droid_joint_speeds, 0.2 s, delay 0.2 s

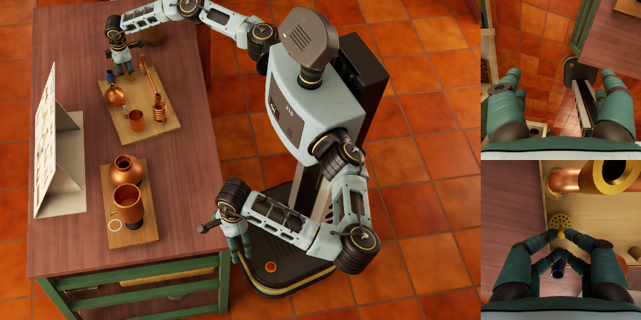R joints 84 69 -119 48 -67 64 67, 434 -624 825, 0 0 -100, 3 100 0, 6, tips 19 -11 130, 19 12 131, -19 5 130, -19 -6 130. L joints 119 66 -101 117 107 -98 141, 406 259 1090, 0 0 -100, 0 -100 0, 112, tips 19 66 131, 19 -66 131, -19 -66 131, -19 66 131. Torso joints 709. Base. Camera 691 796 2445, -26 -46 -85, -90 43 4

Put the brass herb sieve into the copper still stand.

[0.44, 0.12, 0.10, 0.75, -0.42, 0.36, 0.71, 1.00, 0.000, 0.000, 0.000, 0.000, 0.000, 0.000, 0.000, 0.000, 0.000, 0.000, 0.000, 0.000, 0.00, -0.01, 0.00, -0.01, 0.00, 0.00, 0.00, 0.00, 0.000, 0.000, 0.000, 0.000, 0.000, 0.000, 0.000, 0.000, 0.000, 0.000, 0.000, 0.000, 0.000, 0.000, 0.000, 0.00]
